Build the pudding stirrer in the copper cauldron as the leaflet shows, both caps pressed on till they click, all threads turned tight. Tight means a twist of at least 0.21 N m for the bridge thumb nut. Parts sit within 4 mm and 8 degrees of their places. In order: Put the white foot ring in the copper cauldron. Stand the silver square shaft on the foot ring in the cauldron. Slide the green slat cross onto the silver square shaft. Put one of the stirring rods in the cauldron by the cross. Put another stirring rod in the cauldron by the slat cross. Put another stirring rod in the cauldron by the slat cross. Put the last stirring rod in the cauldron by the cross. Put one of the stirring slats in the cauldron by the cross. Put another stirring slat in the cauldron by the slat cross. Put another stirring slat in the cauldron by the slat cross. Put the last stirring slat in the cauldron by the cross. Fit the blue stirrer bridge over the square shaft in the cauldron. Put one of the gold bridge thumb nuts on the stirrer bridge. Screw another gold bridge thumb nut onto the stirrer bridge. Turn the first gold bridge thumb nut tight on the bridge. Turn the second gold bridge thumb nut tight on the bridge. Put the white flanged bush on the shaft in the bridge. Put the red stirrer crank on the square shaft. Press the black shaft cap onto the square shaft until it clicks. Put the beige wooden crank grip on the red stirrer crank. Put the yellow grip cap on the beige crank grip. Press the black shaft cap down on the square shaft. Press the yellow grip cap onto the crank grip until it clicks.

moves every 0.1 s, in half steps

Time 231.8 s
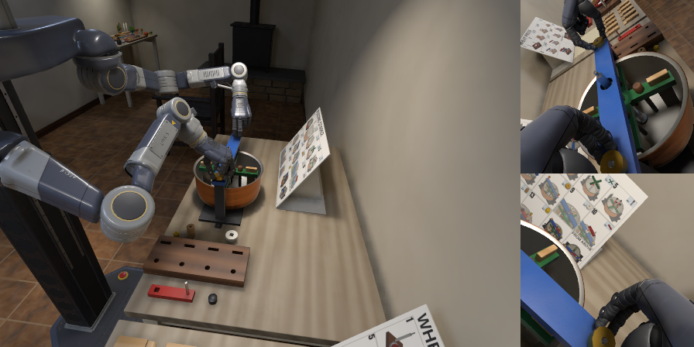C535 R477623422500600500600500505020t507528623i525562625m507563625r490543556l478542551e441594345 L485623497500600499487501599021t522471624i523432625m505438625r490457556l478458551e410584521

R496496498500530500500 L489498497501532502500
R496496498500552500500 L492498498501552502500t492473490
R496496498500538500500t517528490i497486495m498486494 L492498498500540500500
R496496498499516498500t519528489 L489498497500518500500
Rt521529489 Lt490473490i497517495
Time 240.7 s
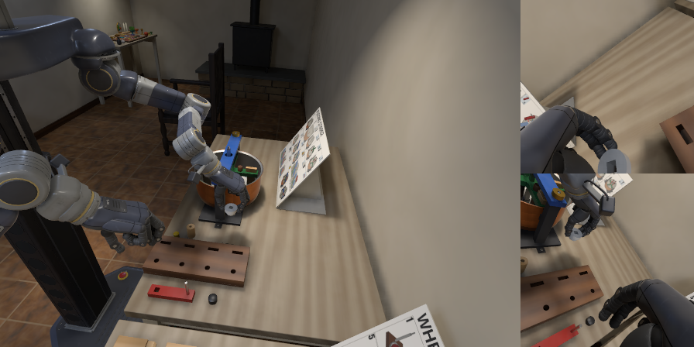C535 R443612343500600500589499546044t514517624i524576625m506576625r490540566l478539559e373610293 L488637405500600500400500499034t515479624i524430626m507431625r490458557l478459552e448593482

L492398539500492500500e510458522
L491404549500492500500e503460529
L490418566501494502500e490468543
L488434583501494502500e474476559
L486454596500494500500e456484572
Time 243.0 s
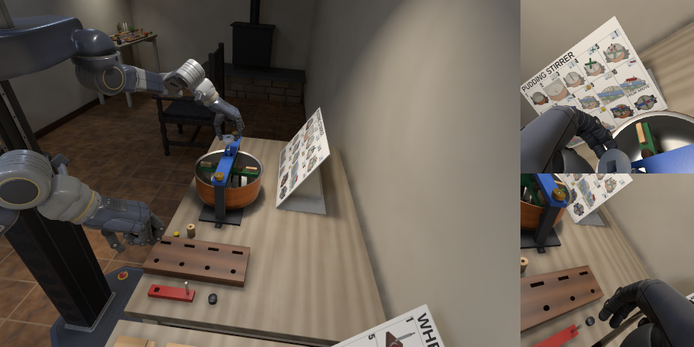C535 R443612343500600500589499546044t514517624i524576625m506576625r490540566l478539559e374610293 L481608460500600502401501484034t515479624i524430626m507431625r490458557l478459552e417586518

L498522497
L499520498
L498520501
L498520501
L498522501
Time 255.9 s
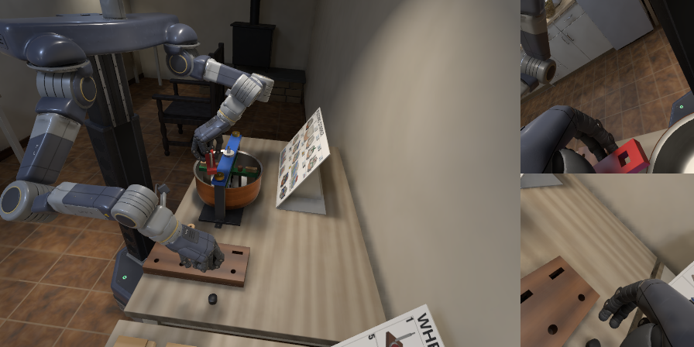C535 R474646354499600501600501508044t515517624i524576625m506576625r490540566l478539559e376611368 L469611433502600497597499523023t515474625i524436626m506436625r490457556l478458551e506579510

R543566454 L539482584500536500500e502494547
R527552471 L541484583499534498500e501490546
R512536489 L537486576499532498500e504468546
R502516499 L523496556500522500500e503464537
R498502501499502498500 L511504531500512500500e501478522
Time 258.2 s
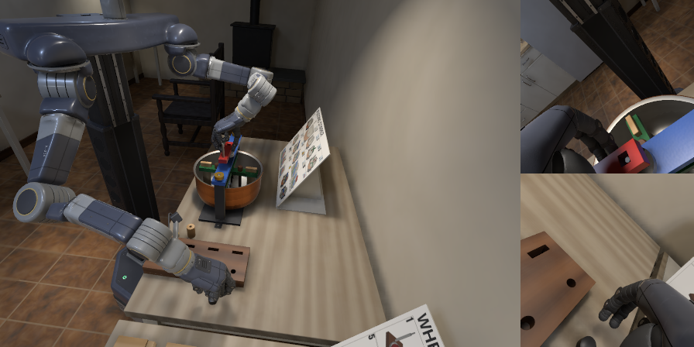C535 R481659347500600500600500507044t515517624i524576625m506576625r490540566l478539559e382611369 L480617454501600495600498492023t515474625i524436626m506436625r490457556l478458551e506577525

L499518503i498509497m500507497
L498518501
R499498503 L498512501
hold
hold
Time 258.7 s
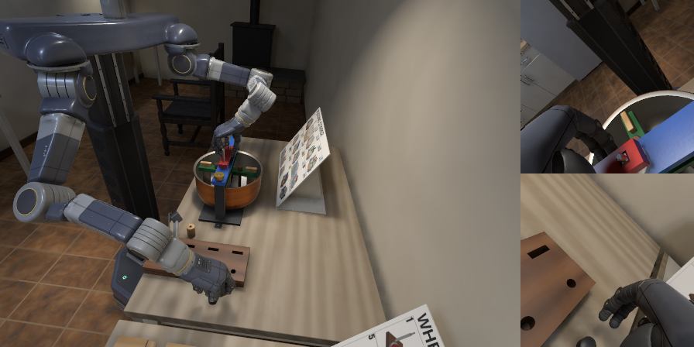C535 R481659347500600500600500507044t515517624i524576625m506576625r490540566l478539559e382611369 L480621454501600495600498492023t515474625i523437625m506436625r490457556l478458551e505578526

hold
R498518501t500505500i500495500m500496500 Lt501492498i500504499m500503499
R499536503 Lt499500500i500501500m500501500
R499540503i500495500m500496500 L499496503t500502500i500499500m500499500
R501534502t500504500i500495500m500496500 Lt500502500i500497500m500497500
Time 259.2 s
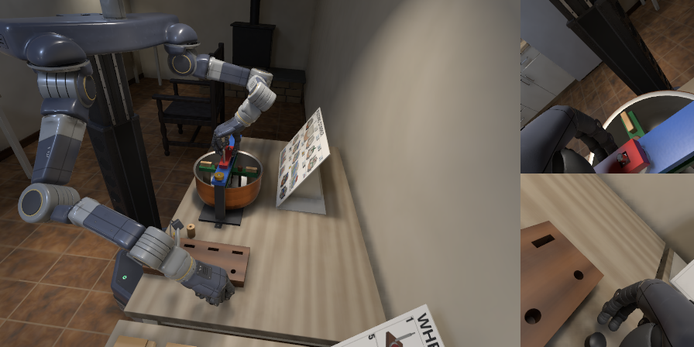C535 R481666347500600500600500507035t515522624i524571625m506572625r490540566l478539559e383613370 L480620454501600495600498492027t515477625i523435626m506435626r490457556l478458551e505578526

R499524503t500504500i500495500m500496500 Lt500503500i500496500m500496500
R498512501t500504500i500495500m500496500 L498496501t500506500i500491500m500492500r500501502l500501501
Rt500504500i500495500m501496500 L497484502t500504500m500493500r500503503l500500503
Rt500504500i500495500m501496500 L497468502r500502506l500501504
Rt500504500i500495500m500496500 L500456504500496500500r500501504l501503504
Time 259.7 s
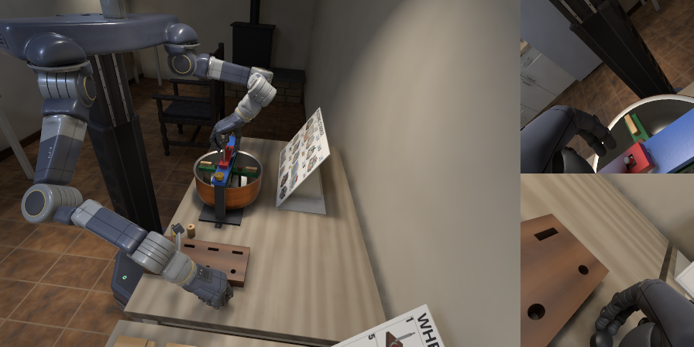C535 R481669347500600500600500507022t515528624i524563625m507566625r490540566l478539559e383614371 L480615454501600495600498492040t515481625i524426626m506426626r490460560l478459554e506577525

Rt500504500i500495500m500496500 L503454510501488502500l501502505e503478512
Rt500502500i500499500m500496500 L505470513501476502500r500500502e498484529
Rt500499500m500495500 L505488513502466499500t500499500
R499490503t501504499i499497499m500499500 L505496516502464499500r500500502l500500502
R498480501t501509498i499495499m500498499r500500497l500500498 L506498515500464500500r500500502
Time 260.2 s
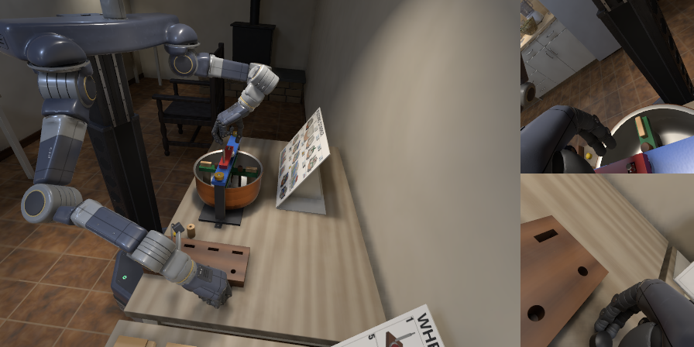C535 R481668347500600500600500507019t515528625i524561625m507562626r490540566l478539559e383614371 L482610457502600496598498519040t515481625i524426626m506426626r490459564l479461559e505574533

R498464501t501508498i499497499m500501499l501500497e496486486 L506498515500462500500
R498456501i499497499m500499499r500500497 L506498515501462502500r500500502
R499462503i499496499m500498499r500500497l501501498 L506498515501464502500e483502542
R498474501r500500497l500500498 L505498513500464500500e482500541
R498486501r500500497l500500498 L504498514500464500500e480500542
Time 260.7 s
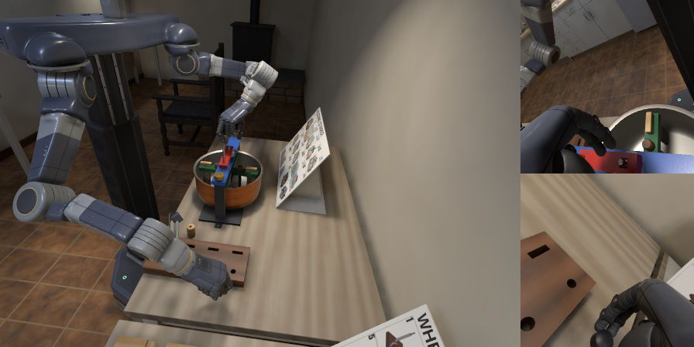C535 R481659347500600500600500507018t515529624i524561626m507563625r490540562l479540556e382611369 L484610461503600498587499549040t515481625i524426626m506426626r490460566l478461560e500575545

Rr500501498l500501498 L504498514500464500500
Rr500501498 L505498513500464500500
L505498513500464500500
L505498513500462500500
L506498515501462502500e476498535
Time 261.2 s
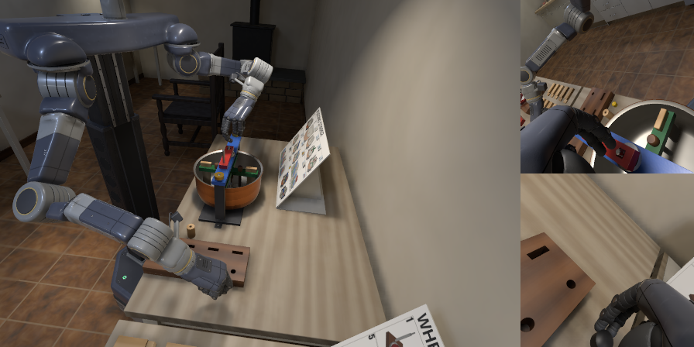C535 R481659347500600500600500507018t515529624i524561626m507563625r490541559l479541554e382611368 L486609464503600499562499579040t515481625i524426626m506426626r490460566l478461560e494576556

L506500515499464503500e474494536
L506500515500464500500
L506500515500464500500
L506500515500464500500
L507502517500464500500
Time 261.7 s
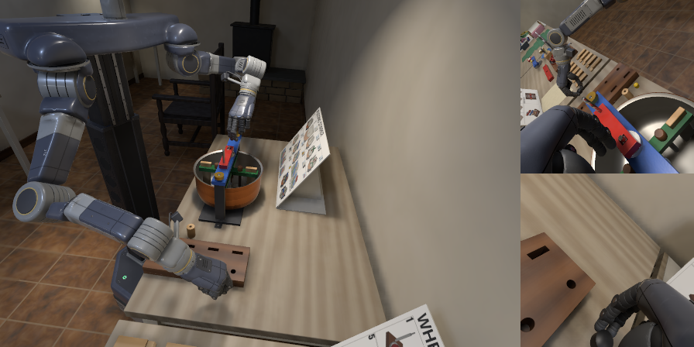C535 R481659347500600500600500507018t515529624i524561626m507563625r490541559l479541554e382611368 L488610468502600500531499595040t515481625i524426626m506426626r490460566l478461560e486575565

L506502518500464500500
L505502516498462501500e471492526
L506504515498462501500
L506504515500464500500
L506504515500464500500
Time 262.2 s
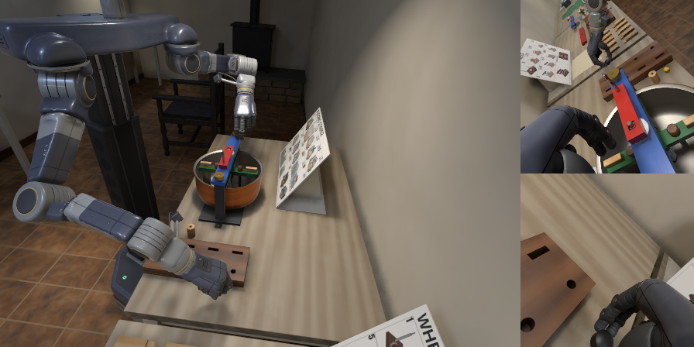C535 R481659347500600500600500507018t515529624i524561626m507563625r490541559l479541554e382611368 L490611472501600500495500600040t515481625i524426626m506426626r490460566l478461560e478574573

L507504517500464500500
L506502515498464501500
L506502515498464501500e482488513
L505504513500466500500e489488509
L503502510500474500500
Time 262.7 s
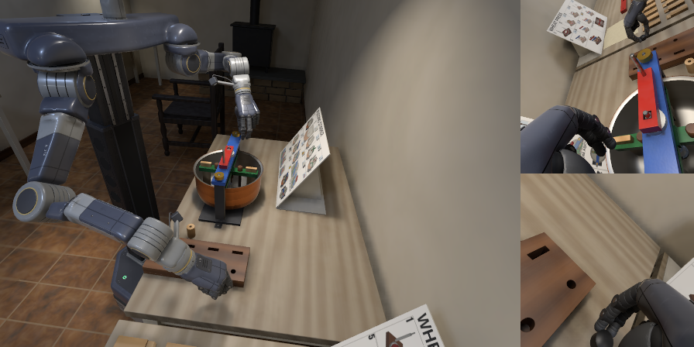C535 R481659347500600500600500507018t515529624i524561626m507563625r490541559l479541554e382611368 L493612476500600500463501593040t515481625i524426626m506426626r490460566l478461560e472573577

L502500508500484500500
hold
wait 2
L497500502500500500500
hold
R497498499
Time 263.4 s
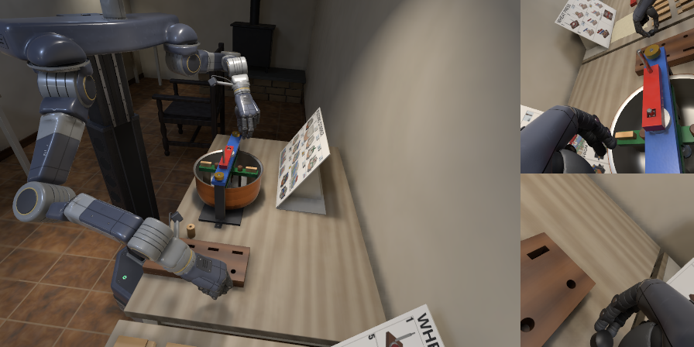C535 R481659347500600500600500507018t515529624i524561626m507563625r490541559l479541554e382611368 L493612477500600500459501591040t515481625i524426626m506426626r490460566l478461560e471573578

hold
hold
Rt500506499m499497499r499501499
hold
R499498503 L500498500
R498490513 L510498501500496500500
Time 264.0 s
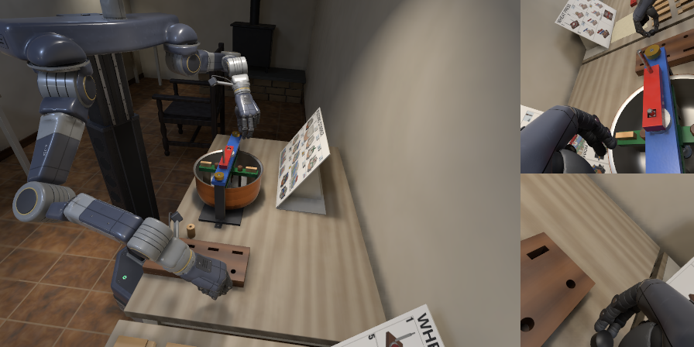C535 R481658347500600500600500507018t514529624i524560626m506563625r490542559l479541553e382611368 L493612477500600500458500591040t515481625i524426626m506426626r490460566l478461560e471573578

R498480529500498500500 L524500502500494500500
R498464552 L545500502500490500500
R498448573500496500500l500500499 L565498504500484500500
R497440583t501507499 L579498505500480500500e524492489
R496440585500496500500t501508498i500495498r500501499 L584500505500480500500e528490481
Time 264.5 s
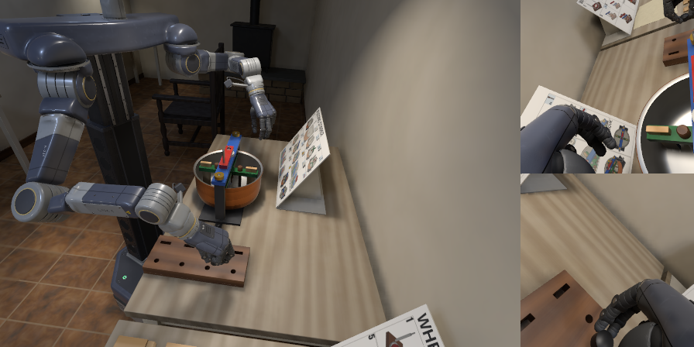C535 R481648362500600500600500509018t514529625i524560626m506563625r490542558l478541553e380612369 L508612477500600500448500585040t515481625i524426626m506426626r490460566l478461560e475572575

R498440584502496499500t501509498m500497499r500501498l500501499 L582500506500482500500e527494482
R499438586503496501500i499494499m500496499 L572498505499482498500
R497438587503496501500l500501499e523484487 L552498502501486497500
R496438585500496500500 L532498503501492497500
R496440585500494500500
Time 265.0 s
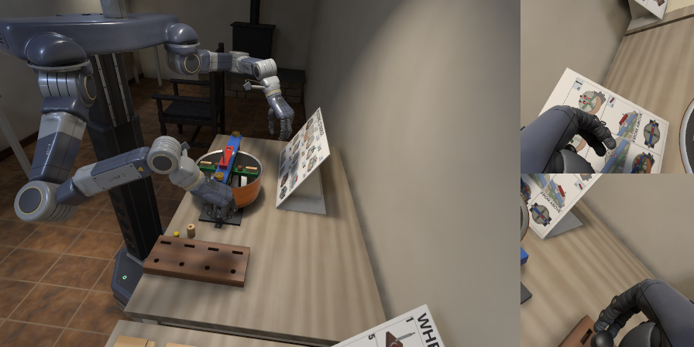C535 R481630388501600500599499513017t514529624i524560626m506563625r490543557l478542551e384610367 L525612478500600500436500577040t515481625i524426626m506426626r490460566l478461560e481571571

R498440584 L501500502
R498438584502496499500 L498500501500500500500
R498438584502496499500
R498440584503496501500e568464491 L497498499
R496440585503496501500e572458493
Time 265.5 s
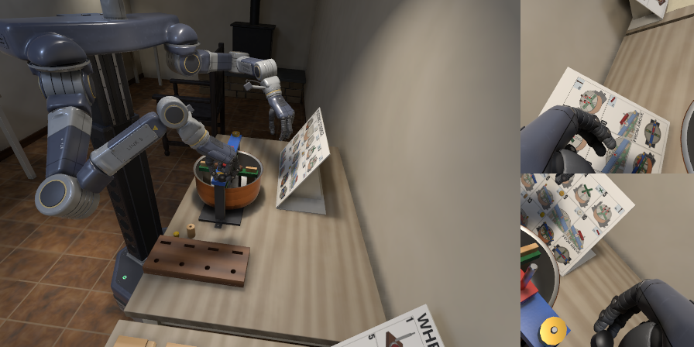C535 R481614409501600501599499516017t514529624i524560626m506562625r490543556l478542551e400603365 L526612478500600500436500577040t515481625i524426626m506426626r490460566l478461560e481571571

R496440585502496499500
R497442587500496500500
R497450592500494500500t503509498i499494498m500496498
R497460594
R497480599502496499500
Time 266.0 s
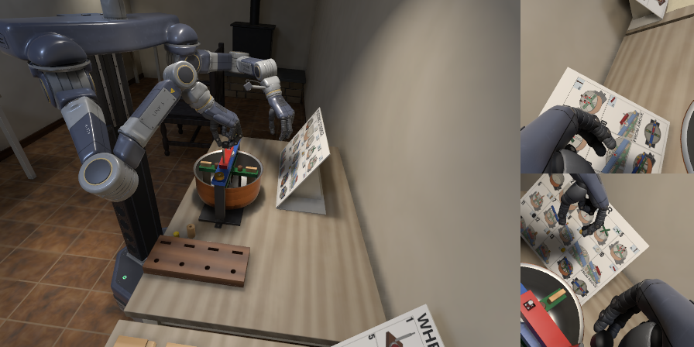C535 R481600437501600502598498521017t515529625i524559626m506562625r490543556l478542551e423591370 L526612478500600500436500577040t515481625i524426626m506426626r490460566l478461560e481571571

R496502601503496501500e564484551
R495522595503496501500e550494550
R495534584502496499500e537504548
R496534558
R496526530
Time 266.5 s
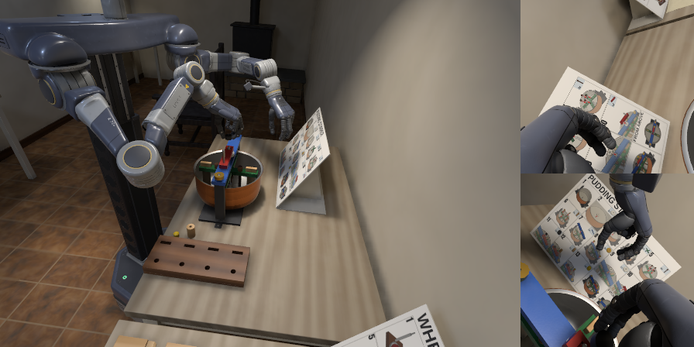C535 R481607459501600503597499524017t515529625i524559626m506562625r490543556l478542551e436590383 L526612478500600500436500577040t515481625i524426626m506426626r490460566l478461560e481571571

R496514509
hold
hold
hold
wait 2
L496498498
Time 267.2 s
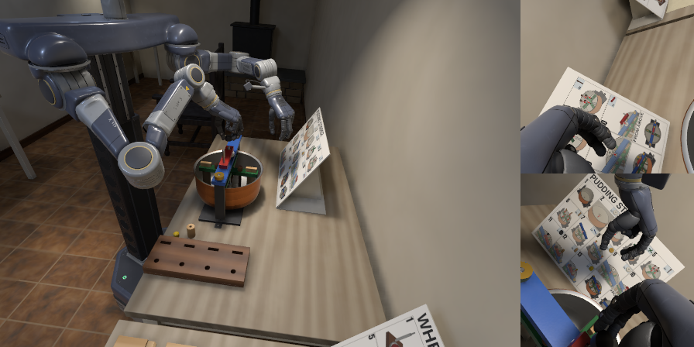C535 R481608460501600503597498524017t515529625i524559626m506562625r490543556l478542551e436591384 L526612478500600500436500577040t515481625i524426626m506426626r490460566l478461560e481571571

hold
Rt501509498m500498500
hold
hold
R496506498501498502500
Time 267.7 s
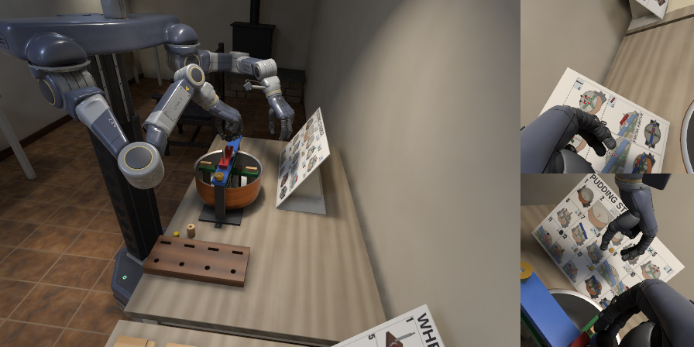C535 R481608460501600503597499524017t514529625i524559626m506563625r490543556l478542551e436591384 L525612478500600500436500577040t515481625i524426626m506426626r490460566l478461560e481571571

R498516497505498504500
R500522496507500505500
R498522497505500504500
R497520499504500502500
R497516499
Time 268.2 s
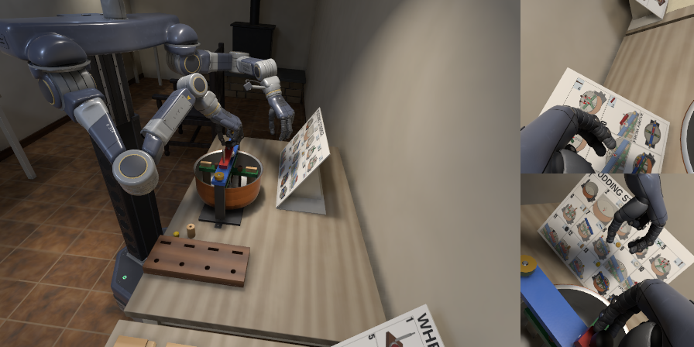C535 R481614459497600508597501524017t514529625i524559626m506563625r490543556l478542551e432596382 L525612478500600500436500577040t515481625i524426626m506426626r490460566l478461560e481571571

R497516499500500500500 L496498500
R497514499
hold
hold
Rt502507498i499496498
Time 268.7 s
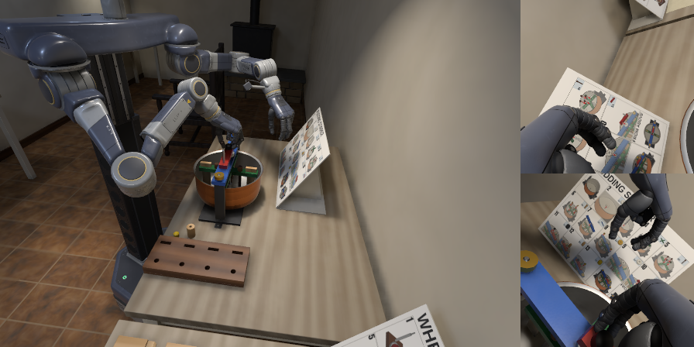C535 R481616459497600507597501524017t514529625i524559626m506562625r490543556l478542551e431598382 L525612478500600500436500577040t515481625i524426626m506426626r490460566l478461560e481571571

R497500499r500500501l501499501
Li500499500
Rt501507499m500498499 Lt515493500i501490500m500495501r500501501
Lt541474492i502468495m500474503r500502515l500501506
Lt551453477i503448485m499451497r496477547l496492530
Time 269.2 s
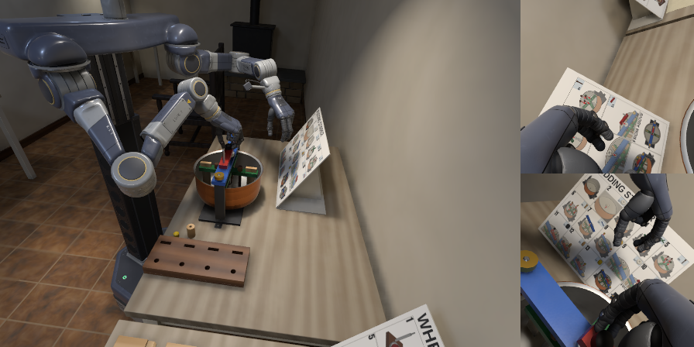C535 R481616459497600507597501524017t514529625i524560625m506562625r490543558l478541552e431598382 L525612478500600500436500577042t532473625i525414625m506418628r491461570l479461561e481571571

Lt536438461i502445474m498437482r493425548l487457544
Lt502437454i501464477m498447473r492396513l479427525
Lt485458469r496419485l483427496
Lt489484489i500497497m500492493r500472486l494462487
Lt496501503i497507507m500508507r501497498l500486490
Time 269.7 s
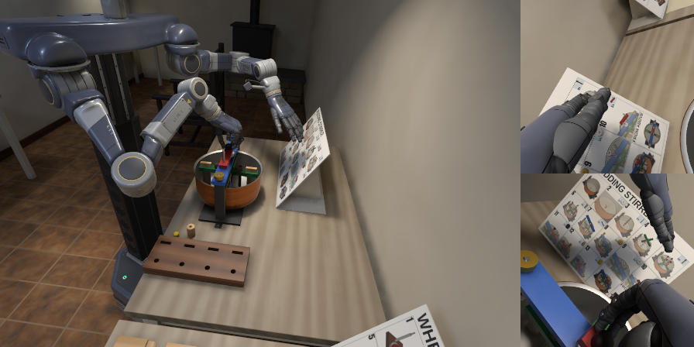C535 R481616459497600507597501524017t514529625i524560625m506562625r490543558l478541552e431598382 L525612478500600500436500577029t559398575i527359600m505349604r483362604l459384592e481571571

Lt498515511i491537525m499550523r501522513l502504503
Lt489528513i490569528m500592503r504571510l506534513
Lt477540507i494580516m501590468r506593475l515571498
Lt468542495i499555503m502556452r506571451l516569468
Lt476529492i501524497r503528454l506542460
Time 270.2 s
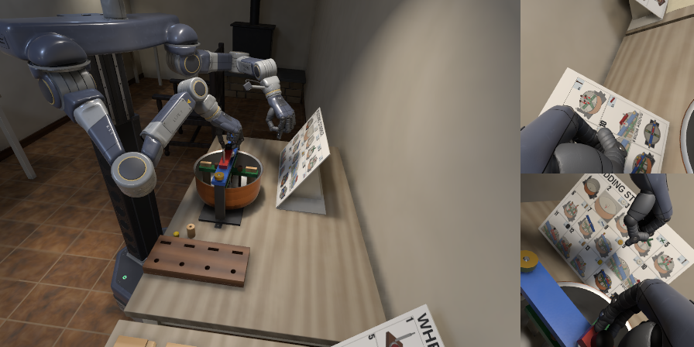C535 R481616459497600507597501524017t514529625i524560625m506562625r490543558l478541552e431598382 L525612478500600500436500577000t532444585i517445627m505455583r490459578l473459579e481571571

Lt485517494i500505499
Lt493506498i500504499m501501494r500500493l504501492
Rt501505498i499497499r500500501 Lt497502498i500504499l501500495
Rt500502500i500499500m500499500r500500501 L494498497t498502499i501504499
R497498499t500499500i500501500m500501500r500500499 L491498496499502498500l500499497
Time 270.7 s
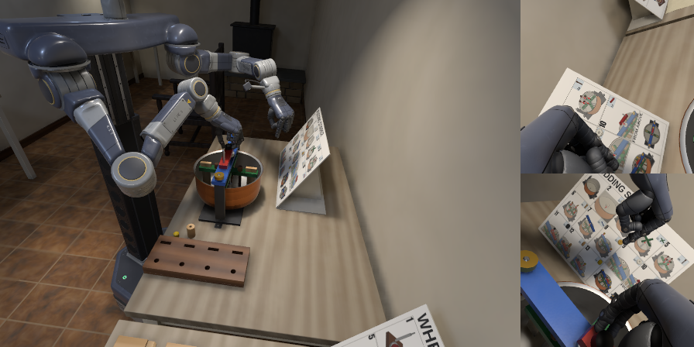C535 R481616459497600507597501524018t514528625i524560626m506562625r490543558l478541552e431598382 L525612478500600500437500577000t521455580i517451625m507457574r490460566l477462560e481571571

Rt500498500i500502500m500502500r500500499 L491496496
Rt500497500i500503500m500504500 L489496497499504498500
Rt500496500i500504500m500505500 L485496495
R497496499t500490500i500513500m500512500r500498503l500498502 L476496491497506499500
R497482499t501490500i500514500m500511500r500498504l501498503 L449492479494516497500
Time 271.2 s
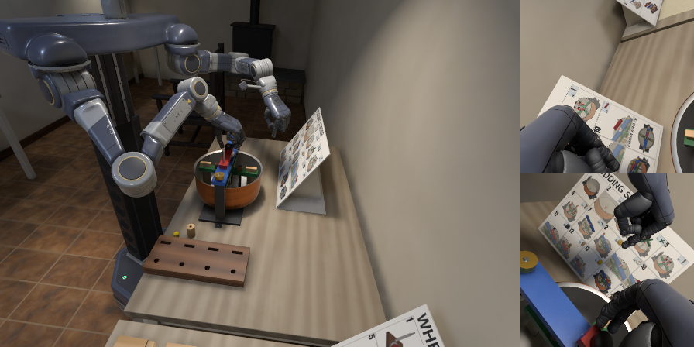C535 R481615459497600507597501524035t514521625i524570626m506572625r490541559l478540553e431598382 L520611476501600498441503580000t521456580i518452625m507457574r490460566l478461560e480572572

R494464494r500498504l500499505 L422488469490526494500e482514513
R484450472r500498503 L410486464488532491500e481516511
R473442446497500499500t500499500r500499503l500500503 L407486463489532493500e486520508
R463448424e469480451 L405488460488532495500e489522502
R458460411497500499500r500500502l501500502e449490444 L408488461486532496500e493522500
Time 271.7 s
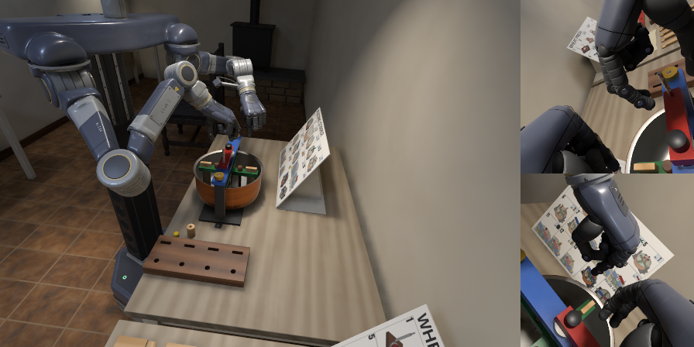C535 R476603449497600506597501524046t515516625i524577625m506577625r490539564l478539558e428592376 L499608467506599486464515592000t521456580i518452625m507457574r490460566l478461560e476577574

R457480405e429508444 L410488464486532496500e495524496
R455502406497500499500r500501501e411526450 L418492466486528496500e499522494
R458530411497500499500r500501501 L446504478490518499500e498520492
R462556418497500499500 L473514490496510500500
R466570425497500499500 L489512497
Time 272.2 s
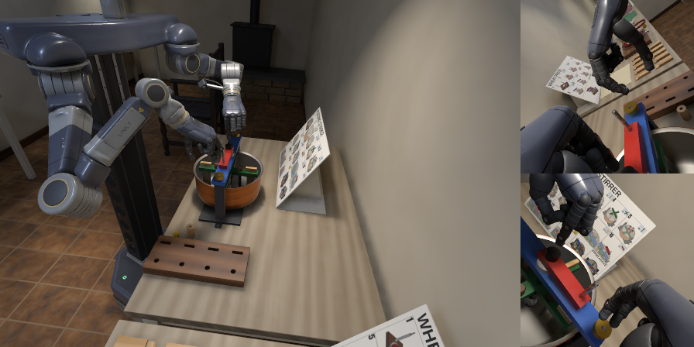C535 R464609422499600504597500524046t515516625i524577625m506577625r490540566l479539560e402602365 L481609459504597476485525596000t521456580i518452625m507457574r490460566l478461560e475583573

R467576431496500500500
R468582437e378556533
R472586444497500499500e384548546
R478594455496500498500e397542557
R483598466496500498500e412534560
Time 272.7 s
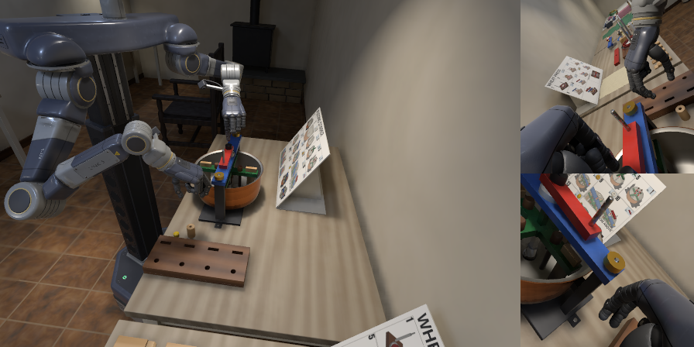C535 R457634407500600502597500524046t515516625i524577625m506577625r490540566l479539560e369617376 L481609459504597476485525596000t521456580i518452625m507457574r490460566l478461560e474583573

R486600471e427522554
R487594477497500499500e442508540
R491572484
R494546494
R497522499
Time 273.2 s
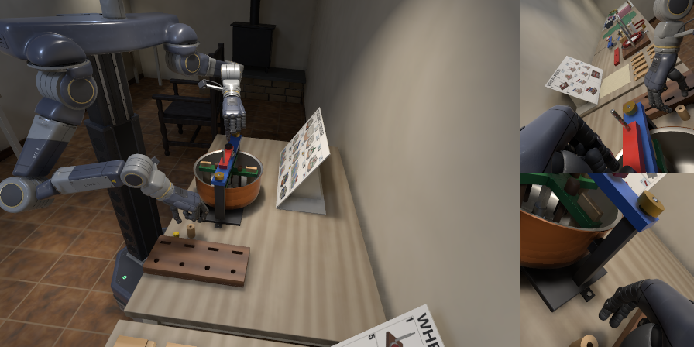C535 R455654402500600500597500524046t515516625i524577625m506577625r490540566l479539560e356620386 L481609459504597476485524596000t521456580i518452625m507457574r490460566l478461560e474583573

R498506501
hold
hold
L498510501
L498520501
L497522499
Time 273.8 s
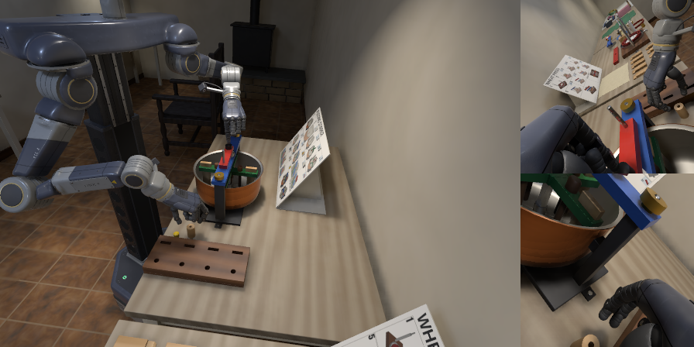C535 R455654402500600500597500524046t515516625i524577625m506577625r490540566l479539560e355620386 L481612459503597476485524596000t521456580i518452625m507457574r490460566l478461560e473584573

L497520499
L498520501
L499526503
L499532503
L499538503
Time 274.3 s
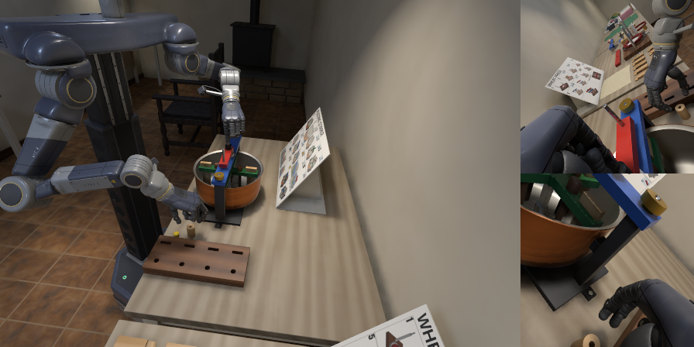C535 R455654403500600500597500524046t515516625i524577625m506577625r490540566l479539560e355620386 L481613459505596473485528595000t521456580i517452624m507457574r490460566l478461560e471587573

L501540502
Li499500500
hold
Li500499500
R502502499t500505500i499495500m500496500 L502536503
R501516497t500506500m500495500 L502524503i499498501
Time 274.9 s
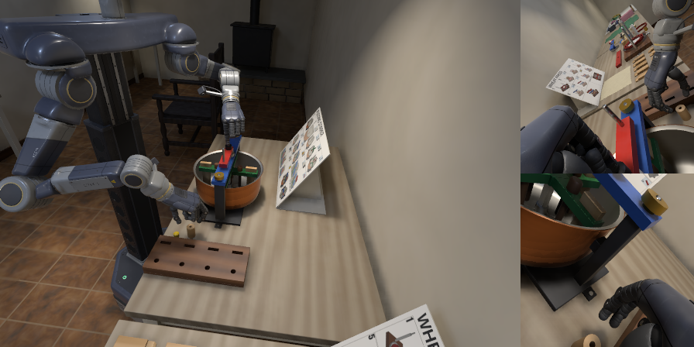C535 R455654403500600500597500524045t515517625i524576626m506576625r490540566l479539560e355620386 L481613459505596472485528595000t521456580i517453624m507457574r490460566l478461560e470587574

R501532497t500506500i500495500m500495500 L502510503
R502536499t500506500i500495500m500495500 L501496502i499498501
R500530500t500506500i500495500m500495500 L501482502
R498520501t500506500i500495500m500495500 L499474503i499500500
R498510501t500506499i500494500m500495500 L500472504502498499500i500501500
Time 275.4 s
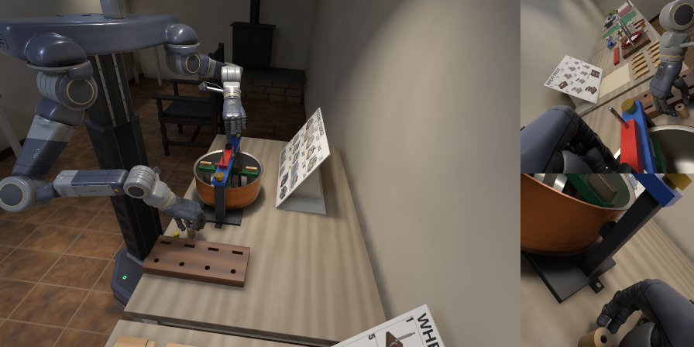C535 R455662402500600500597500524028t515525625i524568626m506569625r490540566l479539560e354620387 L482611459503597476485525596000t521456580i517451625m507457574r490460566l478461560e474584573

Rt500506499i500495500m500495500 L508482518507492500500
Rt500505500i500494500m500495500 L520494535515484503500e501464513
Rt500499500i500499500m500495500 L528506544519478505500e497462515
Rt500503499i500497499m500499499 L530512548519476505500e492468514
Rt501508497i499496498m500498498r500500497l500500497 L529514546519478505500e494470510
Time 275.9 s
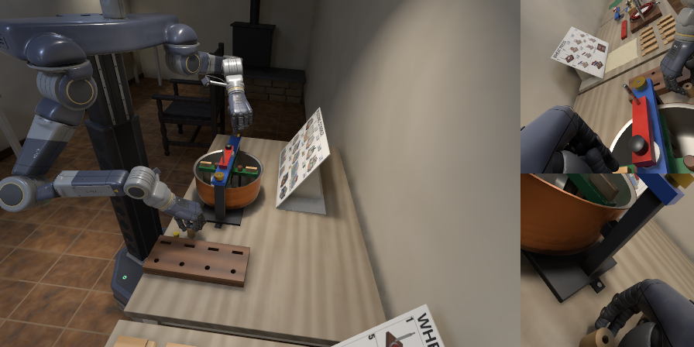C535 R455662402500600500597500524021t515528625i524563626m506563626r490540566l479539560e354620387 L487609469503599489470511595000t521456580i517452625m507457574r490460566l478461560e473576576

Rt501508498i499497499m500500499 L528514541517480506500
R497492499t501508498i499497499m500497499r500500497 L521510532512486505500
R497480499i500496499r500500497l501500498 L511506519506492503500
R498466501l501501498 L503502510505496501500
R498458501r500501497l501501498 L499500503503498501500
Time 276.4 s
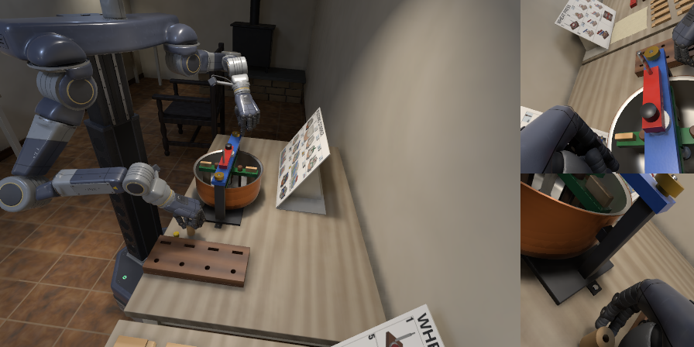C535 R455659402500600500597500524019t515529624i524563625m506564625r490540561l479539556e354620386 L493612476500600499459501591000t521456580i517452625m507457574r490460566l478461560e472572577

R498464501i499495499l500500498
R498476501l500500498
R498486501r500501498l500501498
Rt501508498
hold
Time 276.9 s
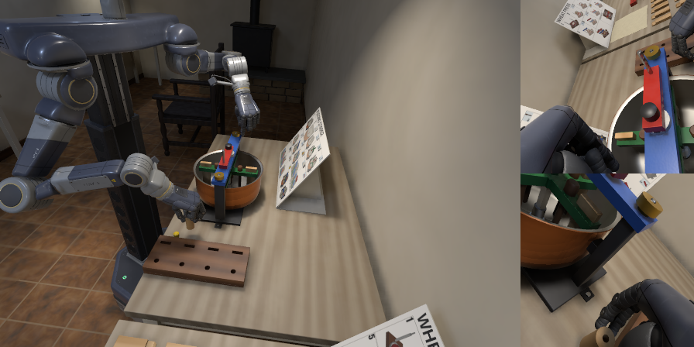C535 R455652402500600500597500524019t515529624i524563626m506564625r490541558l479541553e356620385 L493612476500600500458500591000t521456580i517452625m507457574r490460566l478461560e472572577

hold
hold
L498500501
R498502501
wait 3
R502482503
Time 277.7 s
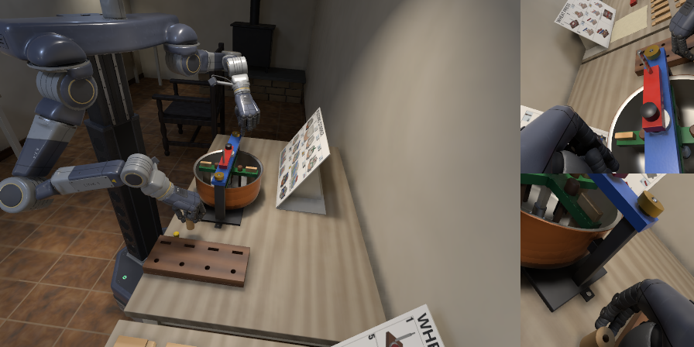C535 R455653402500600500597500524019t515529624i524563626m506564625r490542558l479541552e356620385 L493612477500600500458500591000t521456580i517452625m507457574r490460566l478461560e472572577

R505462509
R508434518
R512412525
R517402529
R519400533502500499500
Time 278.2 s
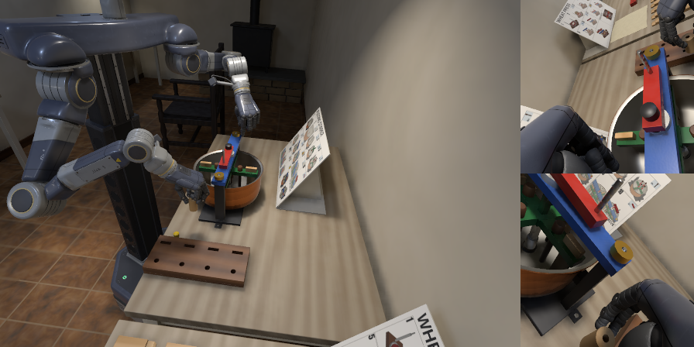C535 R458634408500600500597500524019t515529624i524563626m506564625r490542558l479541552e369619379 L493612477500600500458500591000t521456580i517452625m507457574r490460566l478461560e472572577

R524402537
R528404544
R530408552e622436455
R533414557502500499500e621428469
R537418560
